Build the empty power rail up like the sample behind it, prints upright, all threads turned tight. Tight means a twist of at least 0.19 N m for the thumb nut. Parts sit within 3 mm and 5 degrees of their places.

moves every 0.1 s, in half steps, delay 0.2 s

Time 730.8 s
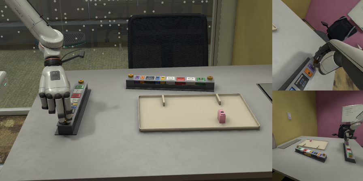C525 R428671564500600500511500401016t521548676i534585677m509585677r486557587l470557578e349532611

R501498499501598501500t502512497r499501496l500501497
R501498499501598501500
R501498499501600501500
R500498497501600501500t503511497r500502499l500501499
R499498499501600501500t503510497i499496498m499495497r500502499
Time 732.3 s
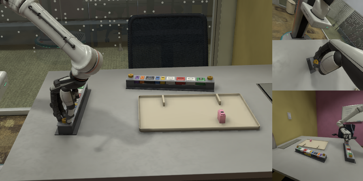C525 R428671563499600500435499576018t521546676i534585678m509585678r486560580l469560572e376555585

R499498501500442500500m500503500
R499498501500422500500t500498500i500502500m500503500r500499502l500500503
R500500503500410500500i499502500r500498509l501497507
R500498503499402501500r499499507l500498504
R499498501499400501500m500501500r500499504l501497507
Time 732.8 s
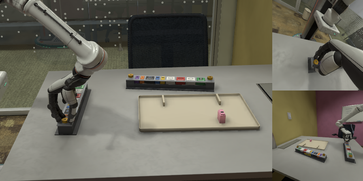C525 R428671563500600501411500546025t521543676i534589678m509589678r486560580l469560573e378555590

R499496501497400500500r500500503l501499505
R499498501497400500500l501499505
R499496501497402500500r500500503
R499496501497402500500r500500503l501500502
R499496501497402500500r500500503
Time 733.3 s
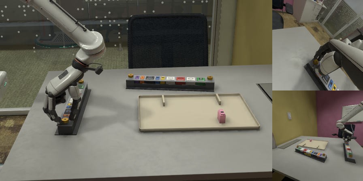C525 R428671563500600501411501455027t521543676i533591678m509591678r486558589l469556583e373547603

R499498501497404500500r500499502
R497498503499402499500r500499502
R497498503499408499500t500503500i500497500m500495500
R496496501499412499500
R497498503499424499500t500503500i500496500m500495500
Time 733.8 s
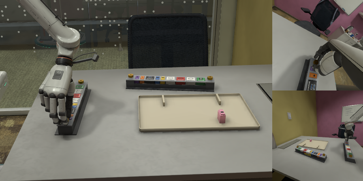C525 R428671563499600500482500402027t521543676i533591678m509591678r486557593l470556585e356535610

R497498503500440497500t500503500i500496500m500497500
R496498501501462499500t500501500i500501500m500499500
R497498500500484500500t500506498i500499499m500497498r500500497l500500497
R500498500499506499500t501510497i499496498m500495497r500500496
R501498501500528497500t501510497r500500496l501500496
